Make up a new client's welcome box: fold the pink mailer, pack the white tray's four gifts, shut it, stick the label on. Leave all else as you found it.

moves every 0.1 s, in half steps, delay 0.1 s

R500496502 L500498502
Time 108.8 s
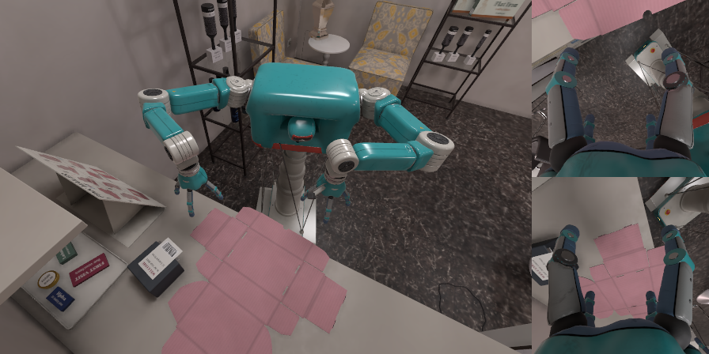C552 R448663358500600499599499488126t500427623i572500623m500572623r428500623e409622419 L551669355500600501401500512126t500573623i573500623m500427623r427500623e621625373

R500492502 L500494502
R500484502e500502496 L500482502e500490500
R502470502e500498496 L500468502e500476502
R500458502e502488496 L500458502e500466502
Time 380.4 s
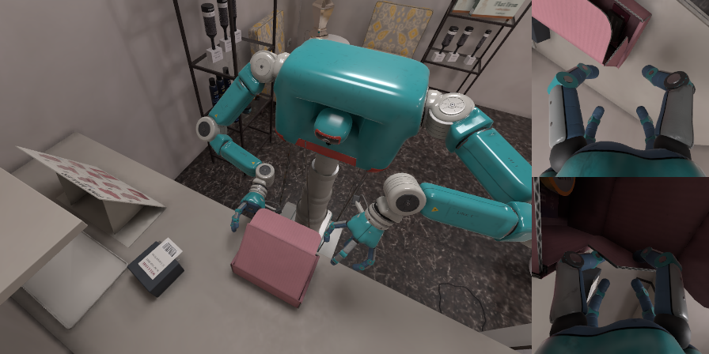C552 R484675333468511406453412506052t500467623i531500623m500533623r467500623e448659432 L549650305461590480563542565079t500546623i546500623m500454623r454500623e644608306

L438496506540548456500
L433500510537548458500
Ri495500499 L430506517532546458500
Rt500499501 L428510522523540463500
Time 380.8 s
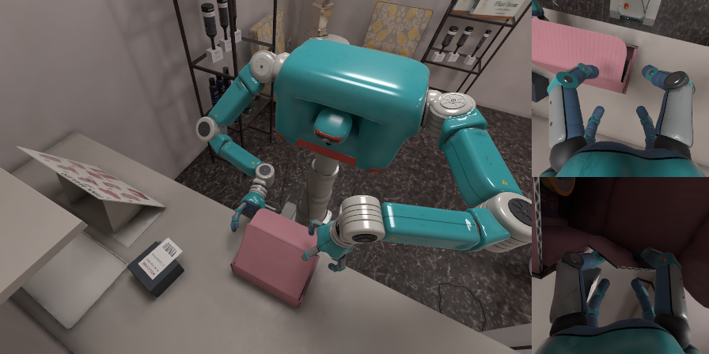C552 R484675333468511406453412506052t500468623i531500623m500533623r467500623e448659432 L536650307491598517590500545079t500546623i546500623m500454623r454500623e617604303

L427516534505528470500
Rt500498501 L432520543489516479500
Ri496500499 L443520542481508485500
Rt500498500 L458514531484504491500
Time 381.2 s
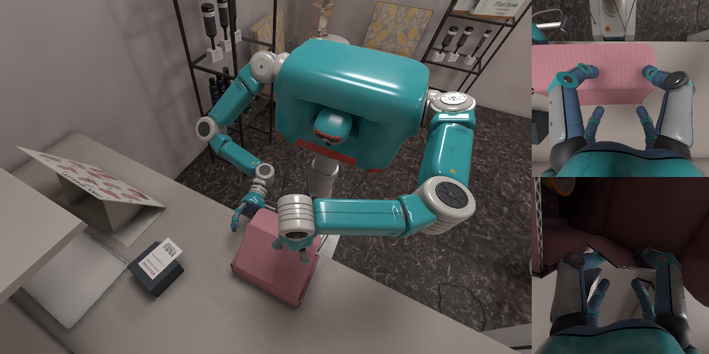C552 R484675333468511406453412506052t500468623i532500623m500533623r467500623e448659432 L522654315515597519594480527079t500546623i546500623m500454623r454500623e588603312

L478508518491502496500
Ri496500499
Rt500498500
hold
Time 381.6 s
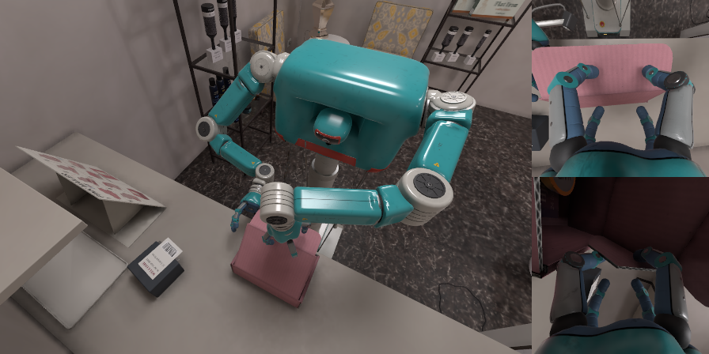C552 R484675333468511406453412506052t500467623i532500623m500533623r467500623e448659432 L517655318519597513594478527079t500546623i546500623m500454623r454500623e580602317

Rt500497500i497500499 L500496500
L500500504496500502500
L498510517489498506500
L497520529484496508500
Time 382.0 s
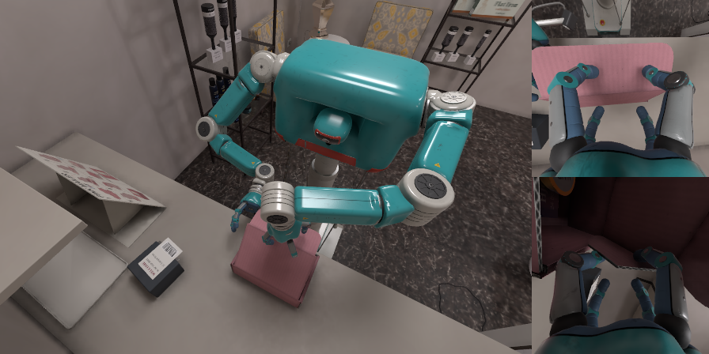C552 R484675333468511406453412506053t500467623i532500623m500533623r467500623e448659432 L517656318518598511594480527079t500546623i546500623m500454623r454500623e580602317

L497524529482498509500
R501496502501498506500t500492501i503500500m500506500r494500500 L501522520486500507500
R505492504511494530500t500490501i506500500m500507500r493500500e486482487 L503512510491500505500
R508484511520492551500t500490500i507500500e478472480 Li501500501
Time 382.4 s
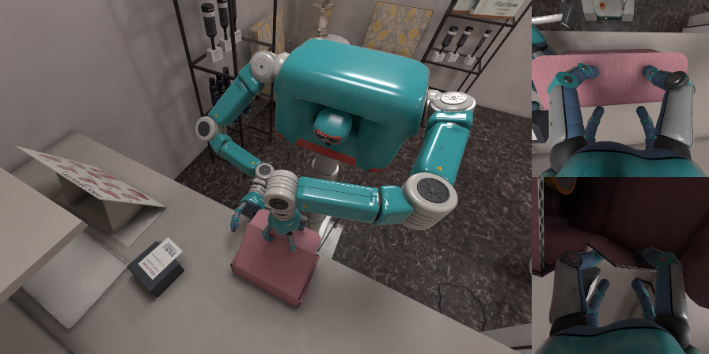C552 R484675333468511406457410504058t500463623i533500623m500535623r465500623e448659432 L517661323512599500595489530079t500546623i546500623m500453623r454500623e582604315

R514482527521492548500e481476490
R522480542515494537500e488488502
R527480556509496525500t500503500e494498514
R518480565506498515500t500498500i507500500m500507500r493500500e492500527 Li501500500
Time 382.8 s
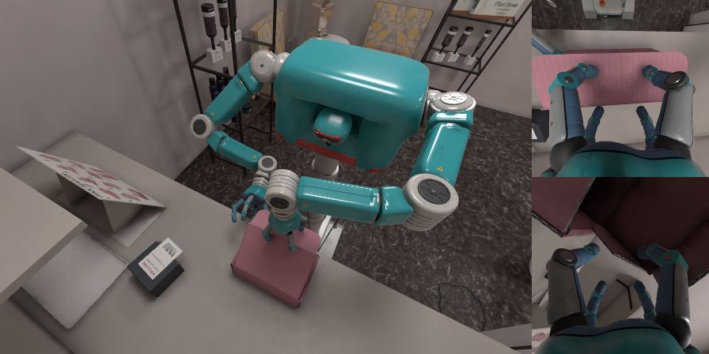C552 R488672340469513406488401490070t500455623i539500623m500539623r461500623e445654430 L517661323511599499595489531079t500546623i546500623m500453623r454500623e583604315

R476486562506498503500e467476549
R438492546510498493500t500497500e445446558 Lm500501500
R431496502525494478500e441420529 L499498503
R441496461539490463500e445402490 Li499500500
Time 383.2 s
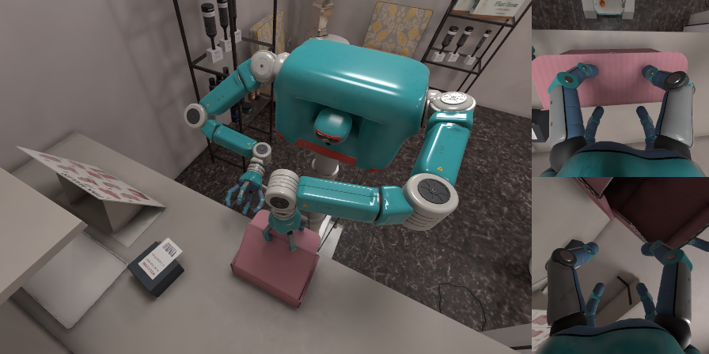C552 R481670351472521406488402482078t500454623i545500623m500545623r455500623e438648439 L517661323511599499595489531080t500546623i547500623m500453623r454500623e582604315

R450496440546490458500e451390467
R454496438546490455500e462386459 Li499500500
R459496445546492458500e474396459
R465498451539492463500e485412463
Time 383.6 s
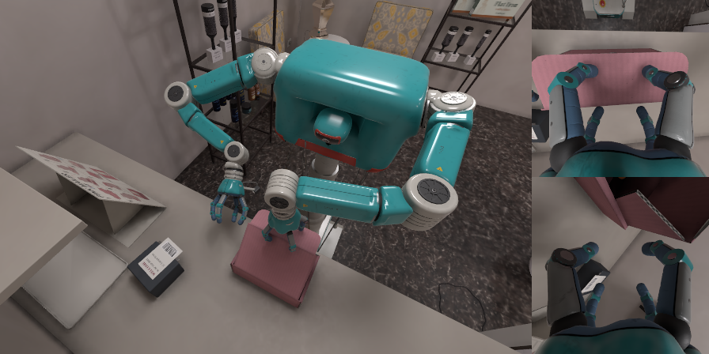C552 R471671338491556417463421451079t500454623i546500623m500546623r454500623e427626434 L516661323511599499595489531079t500546623i547500623m500453623r454500623e582604315

R469500455535492468500
R470504457534492471500
R476508458532490474500 Lm500502500
R480514458530488480500e517466441
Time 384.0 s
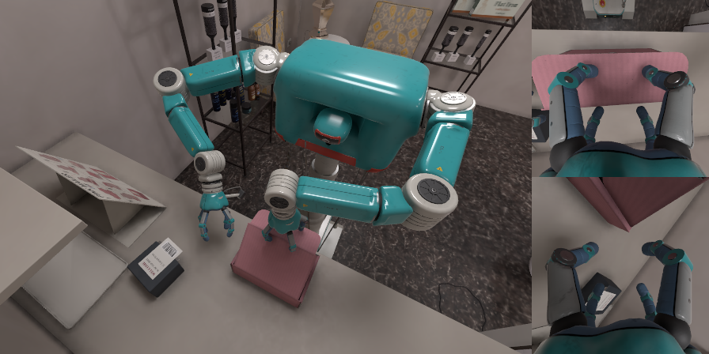C552 R465672328511575435452446431079t500454623i546500623m500546623r454500623e426609425 L517661323511599499595489531080t500546623i547500623m500453623r454500623e582604315

R482518457529488482500e522502443
R484522457529486482500e527532445
R491528457528484485500
R495536457527482488500
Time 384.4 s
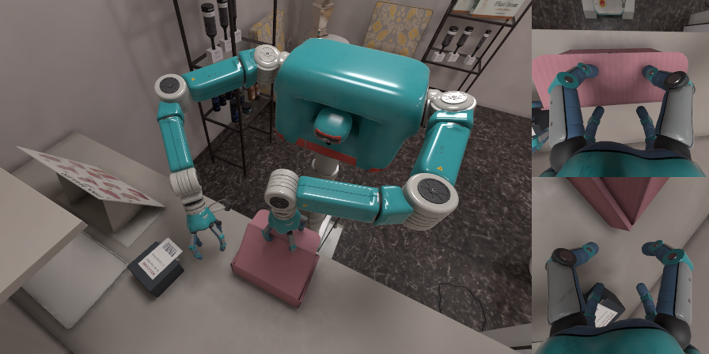C552 R461677319526584454454469417079t500454623i546500623m500546623r454500623e431608413 L517661323511599499595489531079t500546623i547500623m500454623r454500623e582604315

R496540454526480489500
R505548461519484492500
R517556468513490495500
R523556479508494498500 L504502507488500507500
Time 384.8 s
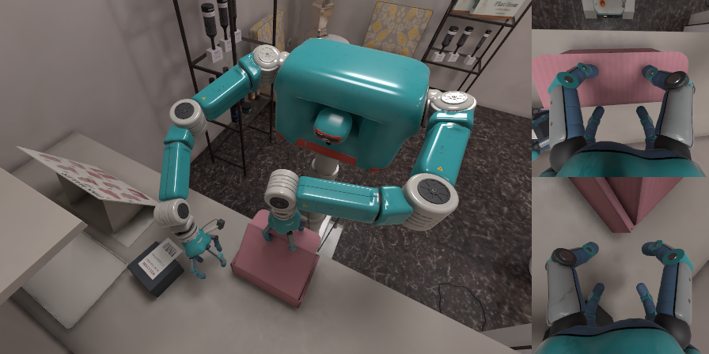C552 R462687310538588472463487408079t500454623i546500623m500546623r454500623e443618396 L516661323511599499595489531079t500546623i547500623m500454623r454500623e582604315

R527550486503498501500 L507510512468500517500
R523530501 L509512518456500523500
R523510517 L510510519450500526500
R514498518 L508508516448500525500e496488502
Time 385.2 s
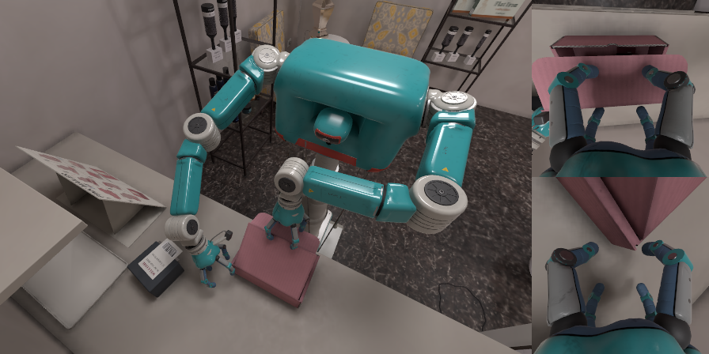C552 R468696308539589475465489407079t500454623i546500623m500546623r454500623e453625390 L518663325499597475595509531079t500546623i546500623m500454623r454500623e585603313

L505508513446498526500e484490508
L504508507449498527500i501500500e479496511
Re496498502 L502510504452500525500m500499500
R499496503 L498512496458500522500
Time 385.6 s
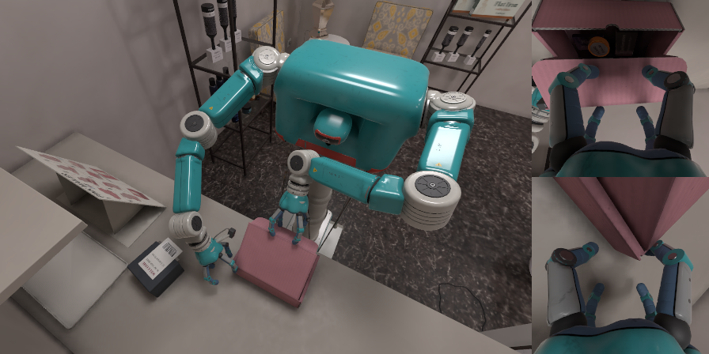C552 R469697310538589475465489407079t500454623i546500623m500546623r454500623e450625392 L518665326481578441590538522078t500546623i546500623m500454623r454500623e583602314

Ri501500501 L494520489463500520500i501500500
L494526485474498511500
L494526485
L493524486514500493500
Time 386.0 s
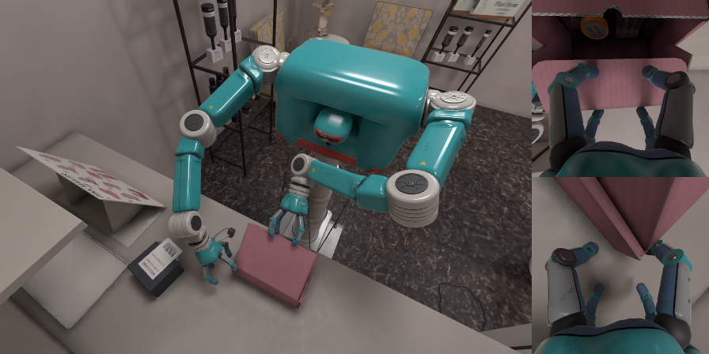C552 R469696310538589475464489407079t500454623i546500623m500546623r454500623e450624392 L517669324473560425585552511079t500546623i545500623m500453623r454500623e578605318

L493524483537500480500i502500500
L493524483548500475500
L493526488548500475500m500501500
R501498502 L499530498534500482500
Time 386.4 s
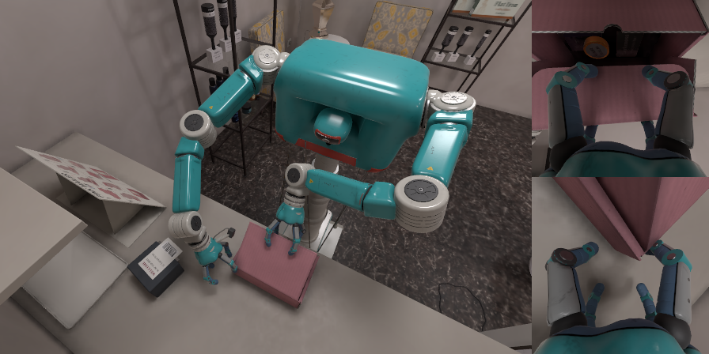C552 R469696310538589475464489407079t500454623i546500624m500546623r454500623e450624392 L516675321482580443590536522080t500546623i547500622m500452623r453500623e582607316

Ri500500499 L507534512i500500501
L511528521519500490500m500503500
L513516525541500479500i497500501m500504501
Ri501500500 L509512522550500474500i499500501m500503501
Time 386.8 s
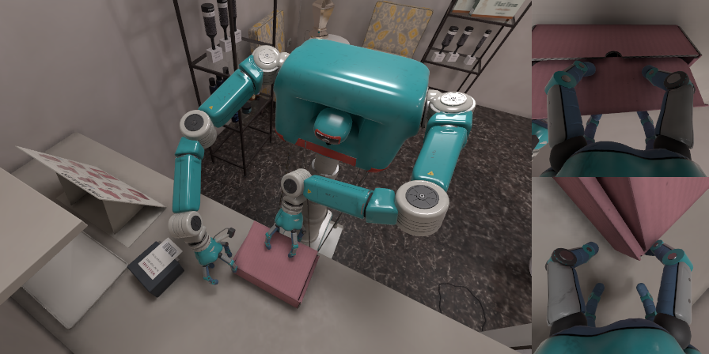C552 R469696310539589475465489407079t500454623i546500623m500546623r454500623e450624392 L517681324490590458593523528083t500546623i551500623m500450623r453500623e584610315

Rt500502500i498500500m500498500r502500500 L507518517548500475500t500496500i495500500m500508500r506500500e496514505
R490484503t500510500i490500500m500490500r510500500 L505524513537500480500t500492499i490500499m500513499r512500499
R476468506t500512500i488500500m500488500r512500500 L504522507523500488500t500501500i498500499m500503500r499500500
R460448510498504501500t500512500i488500500m500488500r512500500 L504516507512500493500
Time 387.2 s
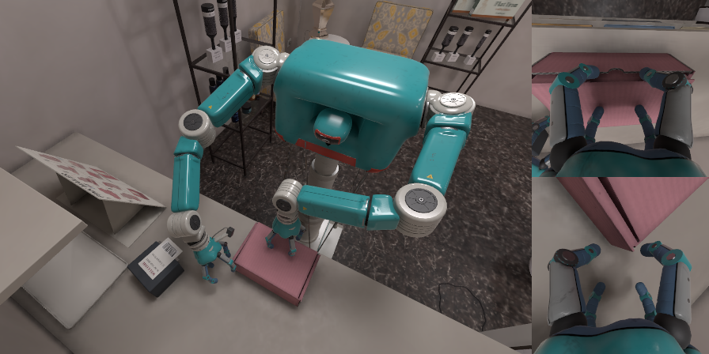C552 R467695310538589475465489407068t500459623i541500623m500541623r459500623e449624392 L519686327505599486595500532073t500541623i543500623m500455623r460500623e584613315

R448436516495508503500t500512500i488500500m500488500r512500500 Lt500499500i498500500m500502500r501500500
R446440526487520505500t500513500i488500500m500488500r512500500e438454562 L499486503t500488500i488500500m500511500r512500500
R453456536478534509500t500506500i489500500m500489500r511500500 L498464501m500512500r512500500
R465472541473540512500t500505500i495500500m500494500r506500500 L489450488498500501500t500488500i488500500m500512500r512500500
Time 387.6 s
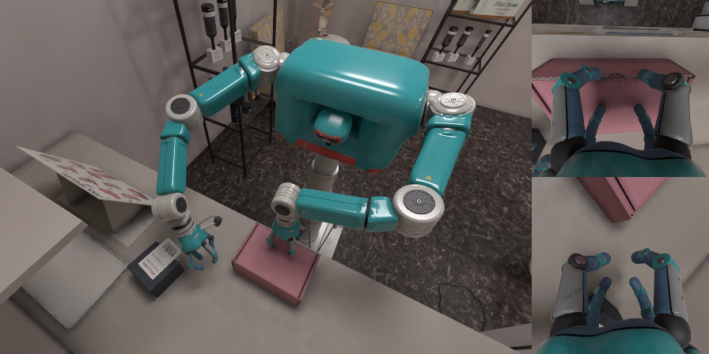C552 R456683314532588465455482413039t500475623i527500623m500527623r473500623e440616400 L519685328507599490595497532064t500537623i538500623m500460623r463500623e583615316

R476482540472540510500t500501500m500498500r502500500 L474452468496500502500t500488500i488500500m500512500r512500500
R483488536475538509500t500506498i495500498m500494497r506500497 L461456455496500502500t500495500i490500500m500512500r505500500
R486490533477536508500t500502500i498500500m500498500r501500500 L456464451495500503500t500495500i495500500m500505500r505500500
R487490532477534508500t500503499i496500499m500495499r505500499e482520555 L454466447496500505500i496500500m500505500r503500500
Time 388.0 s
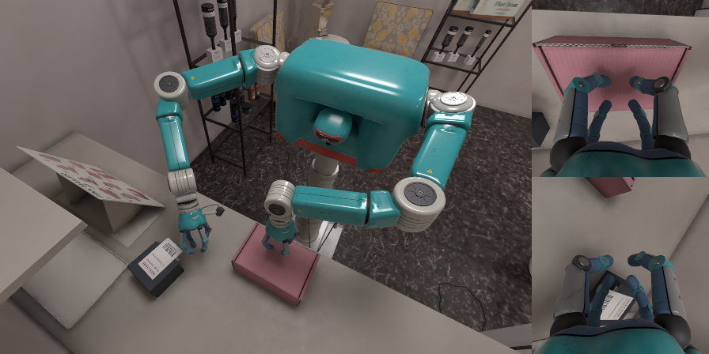C552 R450680321511581442435462434028t500479623i522500622m500521622r479500622e429607416 L513676320506599488595498532039t500526623i526500623m500473623r474500623e581609317

R487492532475536509500t500499501i500500501m500501501r499500501e486558564 L455468449495504503500t500496499i496500499m500504499r505500499
R479490534473542512500e494578566 L456470451496516500500t500499500i499500500m500501500r501500500
R474486536467548515500e501578563 L461474457495532496500m500501500r501500500
R475484538465550514500 L479484477498556488500
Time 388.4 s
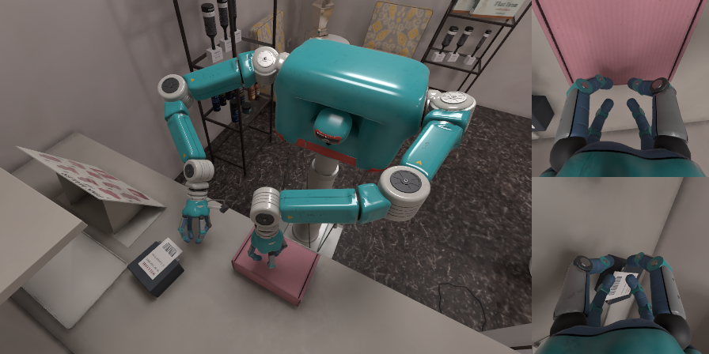C552 R446678328487568428423447463028t500479623i521500623m500521623r480500623e426617429 L503670309504599485597500524033t500523623i523500623m500476623r477500623e574606322

R477486537465548514500 L494494494499574480500
R476490535465548514500 L500498500500582478500
R474500527465544514500e528572515 L499498503500584475500
R471524509467534515500e532570501 L501498502500584475500
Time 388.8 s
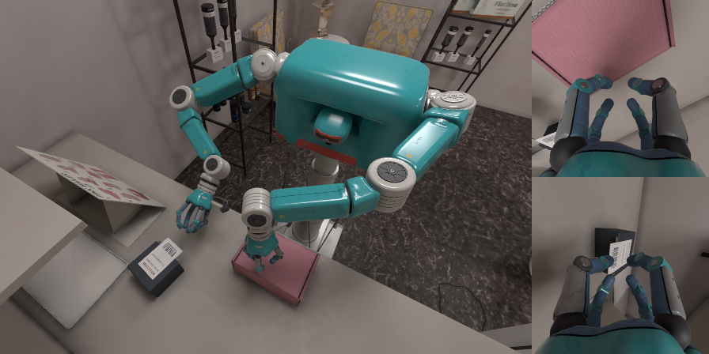C552 R439676335455546424423436507029t500479623i521500623m500521623r479500623e429632438 L501669307509598481595486471033t500523623i523500623m500476623r477500623e568605327

R469542494473524517500e537566492 L502498504501584477500
R476546485481512515500e533552489 L501498502501582477500
R485538485487502509500e524534490 L501496502501578477500
R494520492 L499496503501564481500
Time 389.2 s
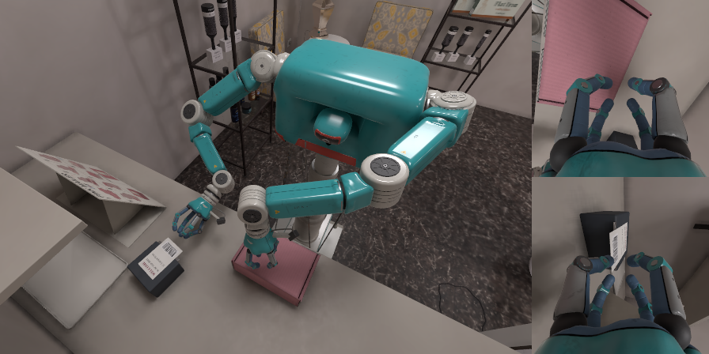C552 R433685334440528425433432529029t500479623i521500623m500521623r479500623e436645437 L501669307513596476557473423033t500523623i523500623m500477623r477500623e565605329

R499504498 L502498504501546488500
R502496499501500502500 L502498504499522494500
R503496501 L502498499499506498500
hold
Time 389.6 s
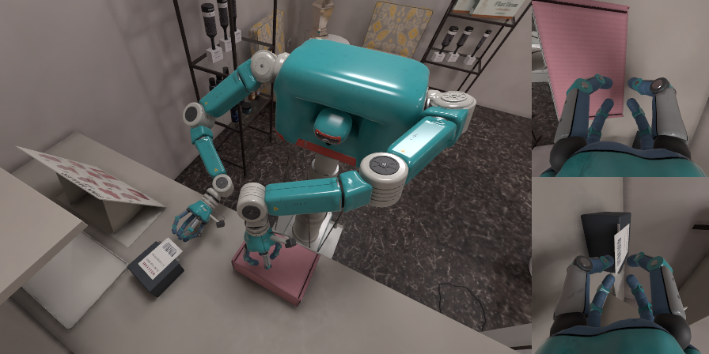C552 R433686333440526425434432530029t500479623i521500623m500521623r479500623e438647436 L501669307513595472532469410033t500523623i523500623m500477623r477500623e565604330

R499498503
R499500498
R494510489
R491516482
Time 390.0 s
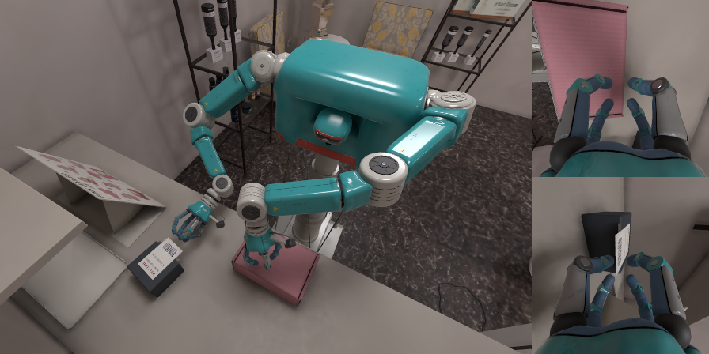C552 R432687333440526425434431530029t500479623i521500623m500521623r479500623e438648436 L501669307513595472531469410033t500523623i523500623m500477623r477500623e565604330

R486514478
R482508475
R483502477
R484498483
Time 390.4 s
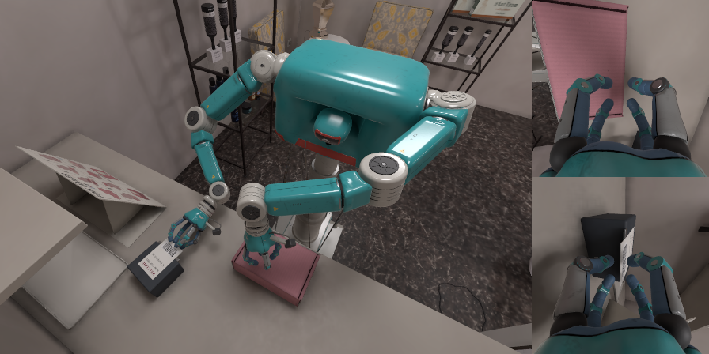C552 R429690327439526425434431530029t500479623i521500623m500521623r479500623e440649433 L501669307513595472532470410033t500523623i523500623m500477623r477500623e565604330

hold
hold
Rt500502500i498500500m500499500r501500500
Rt500506500i495500500m500495500r505500500
R500498500i495500500
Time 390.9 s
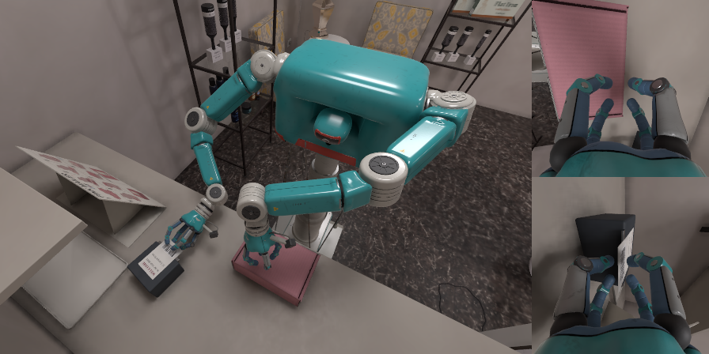C552 R428690326440526425434432530027t500480623i521500623m500521623r479500623e440649431 L501669307513595472532470410033t500523623i523500623m500477623r477500623e565604330

Rt500506500i495500500m500495500r505500500
Rt500506500i495500500m500495500r505500500
Rt500506500i495500500m500495500r505500500
Rt500506500i495500500m500495500r505500500
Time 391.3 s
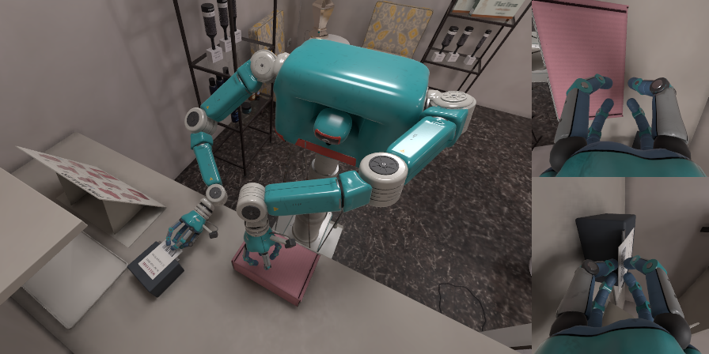C552 R427690326440526425434432530014t500488624i515500623m500515623r485500623e440649431 L501669307513595472532470410033t500523623i523500623m500477623r477500623e565604330

R501496502t500506500i494500500m500495500r505500500
Rt500506500i494500500m500495500r505500500
Rt500505500i494500500m500494500r506500500
Rt500504499i499500499m500499500r506500500
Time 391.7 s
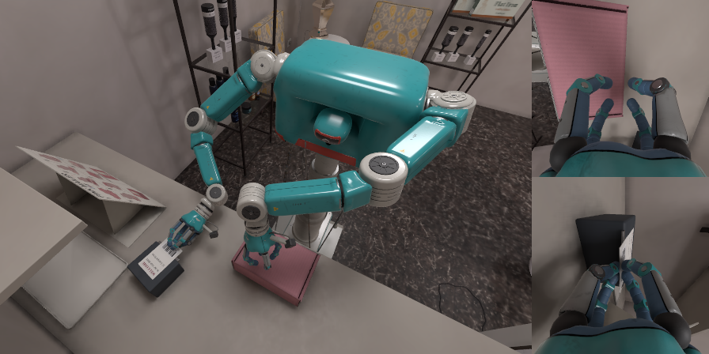C552 R428690326440526425433432530004t500493625i510500624m500510624r490500624e440649431 L501669307513595472532470410033t500523623i523500623m500477623r477500623e565604330

Ri497500498m500497499r505500499
Rt500509495i489500494m500491495r508500495
Rt500512493i484500492m500485492r513500491
Rt500513492i484500491m500485491r514500490
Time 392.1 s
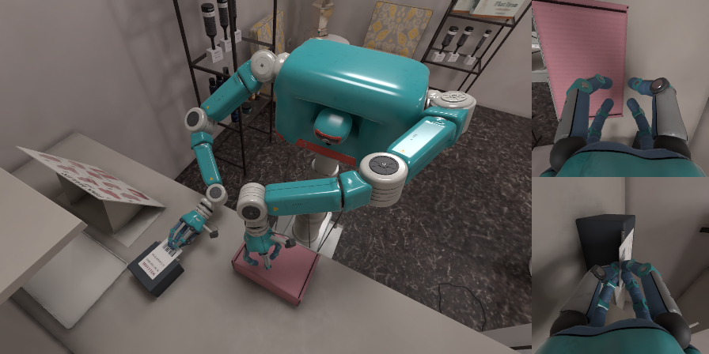C552 R428690326440526425433432530002t500493625i509500624m500509624r492500625e440649431 L501669307513595472532470410033t500523623i523500623m500477623r477500623e565604330

Rt500514492i483500490m500484490r516500490
Rt500514491i481500489m500483489r517500489
Rt500514491
Ri482500489
hold
R505492509
R512478519e489488510
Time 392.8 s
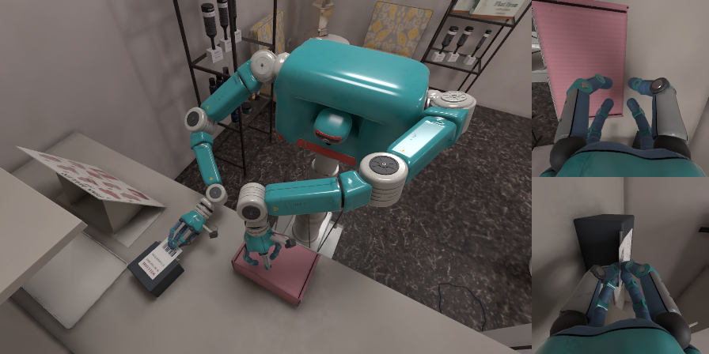C552 R427690325440525424434431530000t500495624i508500624m500508623r493500623e440649431 L501669307513595472532470410033t500523623i523500623m500477623r477500623e565604330

R527464533e483484523
R538450546t500512493i486500492m500488493r513500492e482484530
R555450544t500511494i488500493m500490494r511500493e488492529
R570456538500498500500m500489494r512500493e497500515
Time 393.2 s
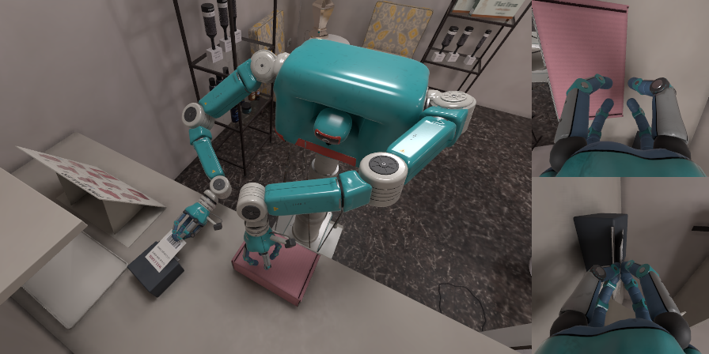C552 R431685330440526425434432530000t500495624i507500623m500507623r493500623e437646435 L501669307513595472532469410033t500523623i523500623m500477623r477500623e565604330

R585470520500496500500t500512493i486499492m500488493r514500492e510514497
R598482502500494500500t500513493i486499492e524526476
R604492491500494500500t500511493i488499493m500490494r512500493e533534464
R603496489502492499500i488499493e538536460 L501498502
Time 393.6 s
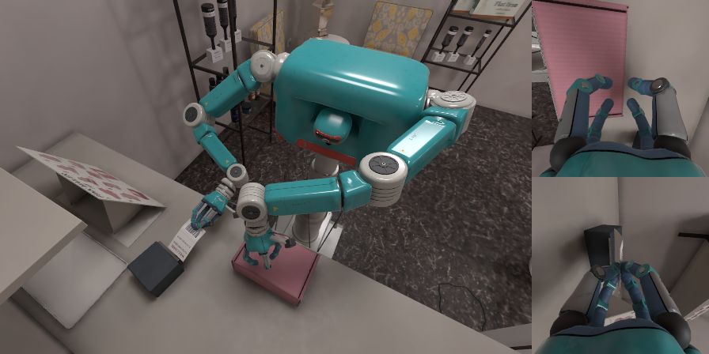C552 R450677336442526423433432528000t500495624i507500623m500507623r493500623e439648435 L501669307513595472532469410033t500523623i523500623m500477623r477500623e565604330

R601494490502492499500i488499493e541534458
R603494489500492500500i488499494m500490495e547532457
R603494489500492500500e551530455
R603494489502492499500e555530455
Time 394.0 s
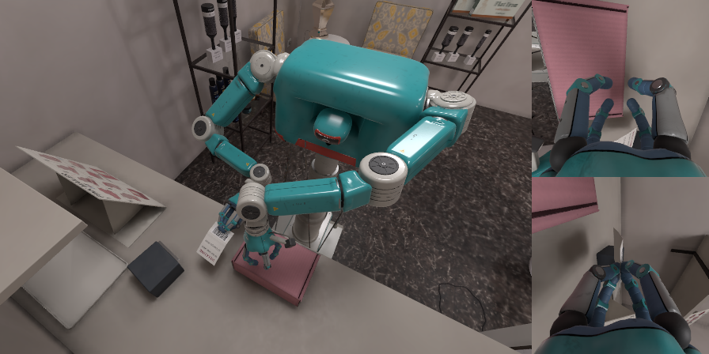C552 R472676333446527420431432523000t500494624i507500623m500507623r493500623e448656426 L501669307513595472532470410033t500523623i523500623m500477623r477500623e565604330

R603494489501492497500e558528456
R603494489499492498500i488499493e563524456
R601494490500492500500e565520457
R599494491502494499500i488499493e566518458
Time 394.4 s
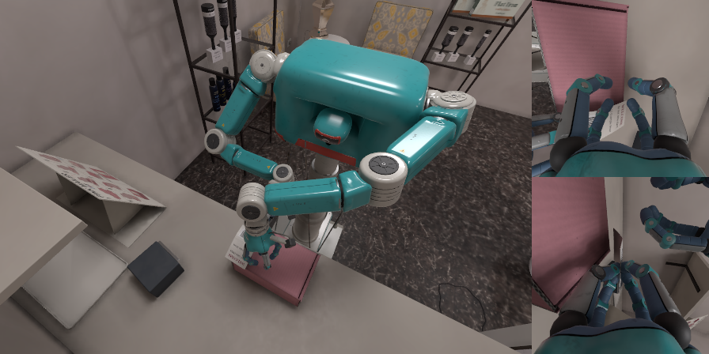C552 R494676331451528417429432519000t500494624i507500624m500507623r493500623e460662416 L501669307513595472532470410033t500523623i523500623m500477623r477500623e565604330

R578504493505494497500i488499493e556512468
R551514494509496495500i488498493
R523514497507498496500i488498493
R508506498i488498493
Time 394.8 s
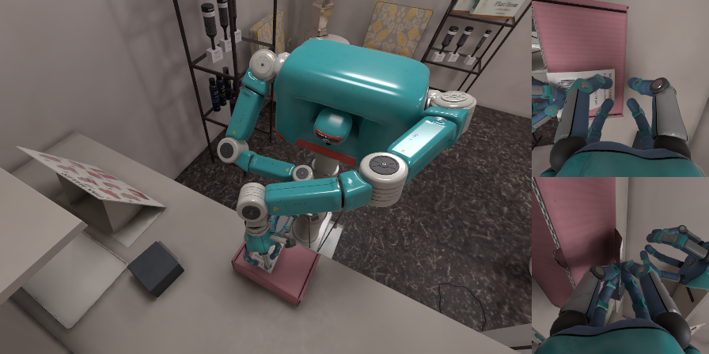C552 R511677329455532417427433514000t500494624i507500624m500507623r493500623e472665410 L501669307513595472532470410033t500523623i523500623m500477623r477500623e565604330

R503498501502500499500i488498493
Rt500512493i488498493
Ri488498493
R500502500i488498493 L500512500503502505500
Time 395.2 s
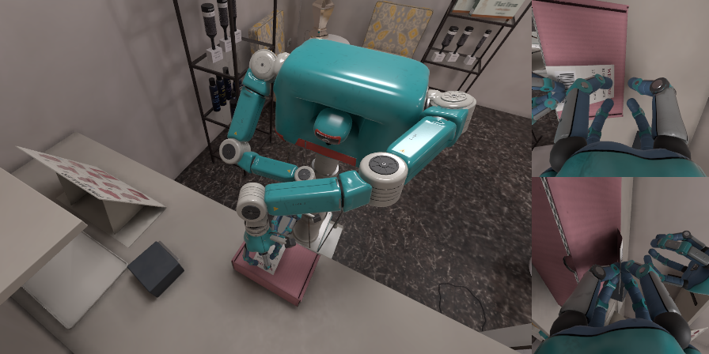C552 R512678328456534417426433512000t500494624i507500623m500507623r493500623e473665409 L501669307513595472532470410033t500523623i523500623m500477623r477500623e565604330

R500508500502500499500i488498493 L498532496506504511500
R503512501i488498493 L499548494508506516500
R504512500502500499500i488498493 L496556493510508519500e525530478
R503510501i488498493 L498552496509506518500
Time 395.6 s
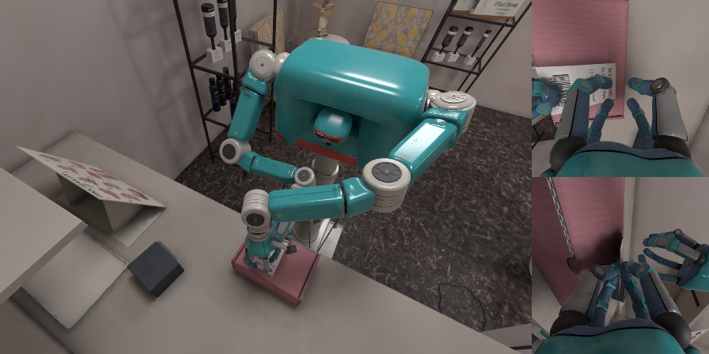C552 R512680328456535418426434512000t500494624i507500623m500507623r493500623e473665410 L501676306506597476531475408033t500523623i523500623m500477623r477500623e568608327

Ri488498493 L503538501507504514500
Ri488498493 L504528503507504512500
Ri488498493 L502522504506502511500
Ri488497493 L502514504504502507500
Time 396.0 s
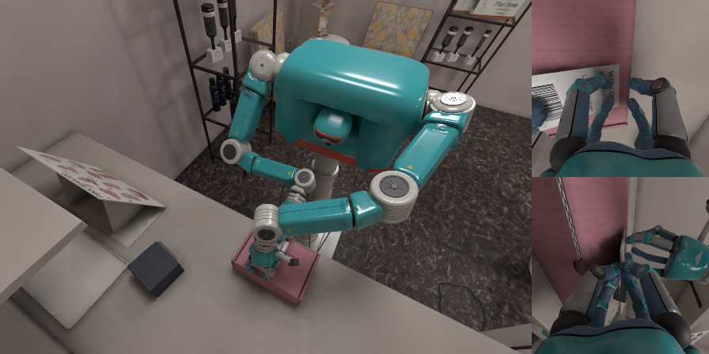C552 R512682328456536418426434511000t500494624i507500623m500507623r493500623e474666410 L500685306494598482530484406033t500523623i523500623m500477623r477500623e573613323

Ri488497494m499490495
Ri489497494m499490495 L501504502
Ri488497493 Li501500501m500499501
Ri488497493
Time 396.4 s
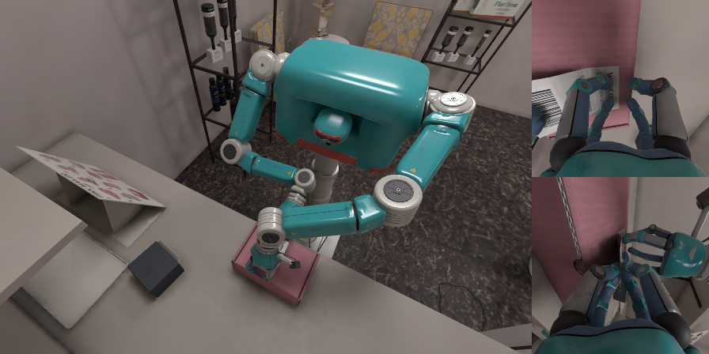C552 R512681328456536418426434511000t500494624i507500624m500507623r493500623e474666410 L500687306491598483529487405032t500523623i522500622m500478622r477500623e575615322

Ri488497493
Ri489497493m499490494 Li502500502
Ri489497493m499490494 L501506502
Ri489497494m499490495 L500510500m500498502
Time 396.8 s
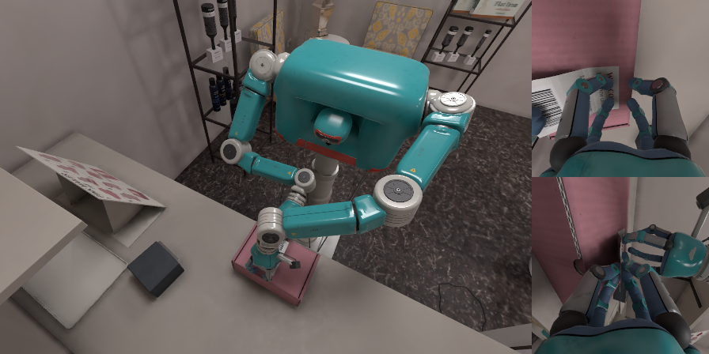C552 R512681328456536418426434511000t500494624i507500623m500507623r493500623e474666410 L500687306491598484529487405032t500523623i522500622m500478623r477500623e575615322

Ri489497494m499491495
Rt500513492i487497493m499489494r513500492
Rt500515492i485497492m499487493r515500491 Li503500502m500497501
Rt500516491i484497491m499486492r516500490
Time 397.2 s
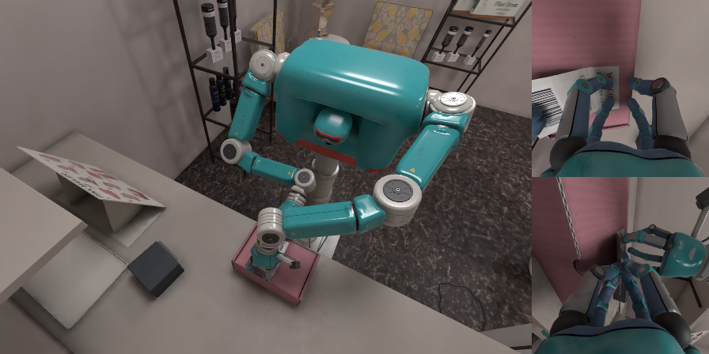C552 R512682328456536418426434511000t500494624i507500623m500507623r493500623e474666410 L500687306491598484529487405032t500523623i522500623m500478623r477500623e575615322

Rt500516490i484497490m499486491
Ri484497490m499485491
Rt500514491i485498491m499487492r515500491 Li504500502m500496502
Rt500507496i493499496m500494497r507500496
Rt500499500i501500500m500501500r499500500
Rt500498500i502500500m500502500r498500500
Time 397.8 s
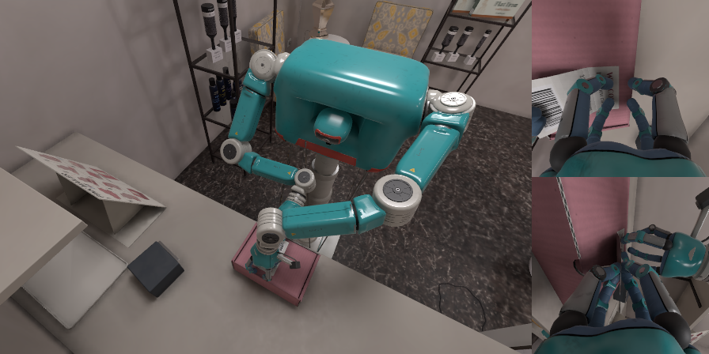C552 R512681328456536418426434511000t500494624i508500624m500508623r493500623e474666410 L500687306491598484529487405032t500523623i522500623m500478623r477500623e574615322

Rt500497500i503500500m500503500r497500500
Rt500496500i504500500m500504500r495500500 Li505500502m500495502
Rt500488500i509500500m500509500r490500501
Rt500485500r490500501
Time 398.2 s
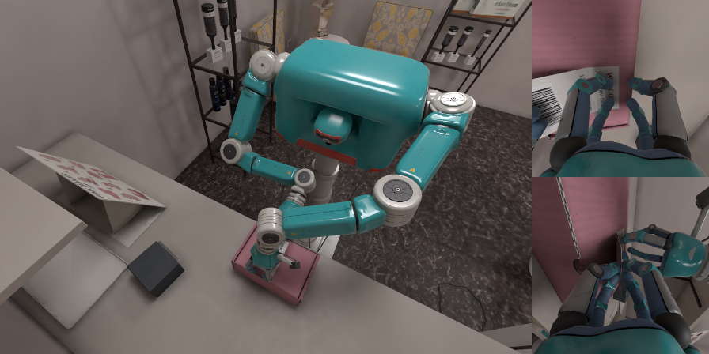C552 R512682328456536418426434511005t500492623i511500624m500511623r491500622e474666410 L500687306491598484529487405032t500523623i522500623m500478623r477500623e575615322

R503496501t500484500r488500502
Rt500484501i503500500r487500503 Lm500494502
Rt500484502r486500503 Li505500502
Rt500499501r489500502
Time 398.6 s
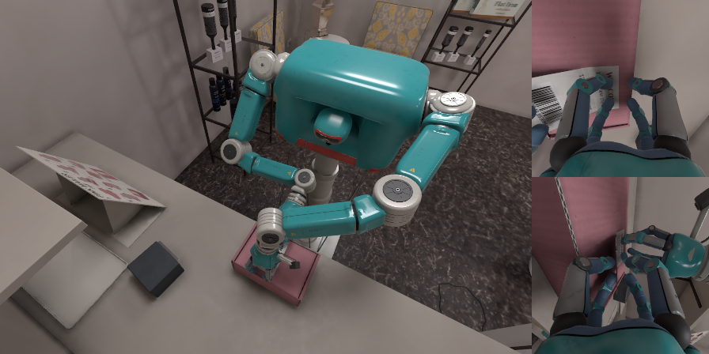C552 R513681328456535418426434511027t500478622i518500624m500518623r483500623e474666410 L500687306491598484529487405032t500523623i523500623m500478623r477500623e575615322

Rt500505501
R501498506t500506501 Li505500503
R504498512t500500499i495500498m500496498r501500499 Lm500494502
R507498517t500502498i490500496m500491496r510500496 Li506500503
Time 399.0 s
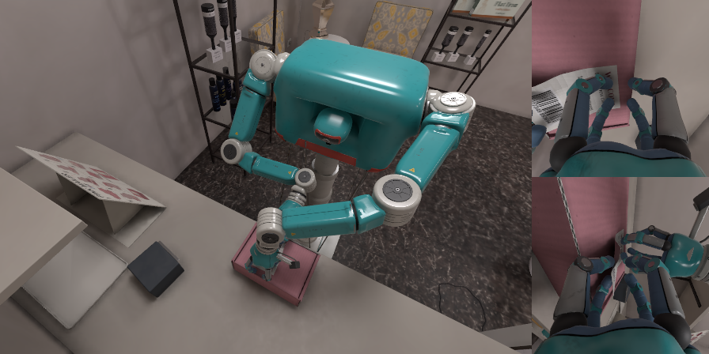C552 R513681329456535418426434511024t500480623i518500624m500518623r476500624e474666410 L500687306491598484529487405033t500523623i523500623m500477623r477500623e574615322

R511498521t500506496i485500493m500486493r517500493 Lm500494502
R515496524t500508496i486500492m500487493r518500491e502502504 L504510498
R514496522i491500495
R510496515t500504499i494500498m500494498r512500494 Li505500502m500496501
